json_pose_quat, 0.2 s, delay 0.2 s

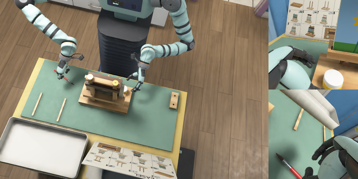R 454 -250 73, 0 0 -100, 93 -37 0, 10, tips 14 22 90, 15 53 91, 5 37 61. L 431 129 102, 40 -57 -72, -81 -58 1, 59, tips 13 -4 105, 20 -75 106, 6 -75 106. Base. Camera 999 161 1312, -41 -1 -91, -21 97 9
{"right": {"position": [0.454, -0.250, 0.073], "rotation": [0.002, -0.827, -0.562, 0.000], "gripper": 0.010, "thumb": [0.014, 0.022, 0.090], "index": [0.015, 0.053, 0.091], "middle": [0.005, 0.037, 0.061]}, "left": {"position": [0.431, 0.129, 0.102], "rotation": [0.178, 0.825, -0.422, 0.333], "gripper": 0.059, "thumb": [0.013, -0.004, 0.105], "index": [0.020, -0.075, 0.106], "middle": [0.006, -0.075, 0.106]}, "base": [0.000, 0.000, 0.000]}

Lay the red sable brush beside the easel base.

{"right": {"position": [0.446, -0.269, 0.045], "rotation": [0.002, -0.840, -0.542, -0.002], "gripper": 0.012, "index": [0.015, 0.057, 0.092], "middle": [0.005, 0.037, 0.062]}, "left": {"thumb": [0.013, -0.003, 0.105]}}
